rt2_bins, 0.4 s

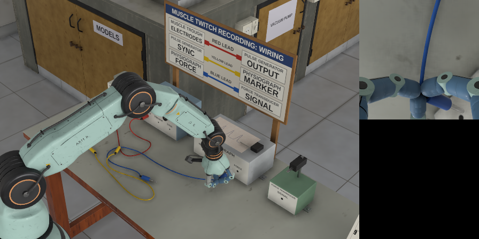R 616 -155 33, 21 2 -98, 97 7 21, 2, tips 0 -7 132, 9 6 133, -9 4 132. Base. Camera -454 -1027 1308, 57 57 -59, 71 -71 1

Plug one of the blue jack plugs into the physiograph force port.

0 136 118 127 128 128 131 255 128 128 128 128 128 128 128 128 128 128 128 128
